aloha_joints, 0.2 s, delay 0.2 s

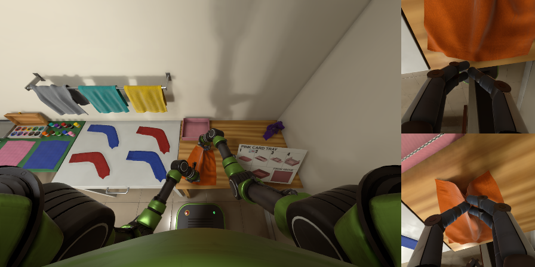R joints -15 17 61 38 -59 110, 563 -30 94, 0 0 -100, -33 -94 0, 0, tips 0 -5 141, 12 6 144, -12 6 144. L joints -22 -14 96 39 -79 91, 324 51 85, 1 3 -100, -26 -96 -3, 0, tips 0 8 145, 12 -6 146, -12 -6 147. Torso joints 807. Base. Head 0 57. Camera 103 0 1019, 54 0 -84, 0 -100 0
[-0.392, -0.241, 1.672, 0.679, -1.380, 1.581, 0.00, 0.000, 0.008, 0.145, 0.012, -0.006, 0.146, -0.012, -0.006, 0.147, -0.264, 0.299, 1.073, 0.662, -1.037, 1.925, 0.00, 0.000, -0.005, 0.141, 0.012, 0.006, 0.144, -0.012, 0.006, 0.144, 0.807, 0.000, 0.000, 0.000, -0.001, 1.002]

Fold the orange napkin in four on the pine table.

[-0.397, -0.214, 1.602, 0.700, -1.332, 1.567, 0.18, 0.000, 0.019, 0.145, 0.012, -0.019, 0.147, -0.012, -0.019, 0.146, -0.264, 0.299, 1.073, 0.662, -1.037, 1.925, 0.00, 0.000, 0.007, 0.135, 0.012, -0.004, 0.140, -0.012, -0.004, 0.139, 0.807, 0.000, 0.000, 0.000, 0.000, 1.002]
